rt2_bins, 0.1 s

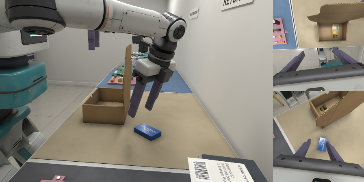R 518 -172 97, -23 23 -95, 71 71 0, 69. L 327 151 259, 0 0 -100, 0 -100 0, 128. Base. Camera 470 -753 332, 5 96 -29, 100 -4 4

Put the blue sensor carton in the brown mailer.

0 134 130 122 130 130 124 117 128 128 128 128 128 128 0 128 128 128
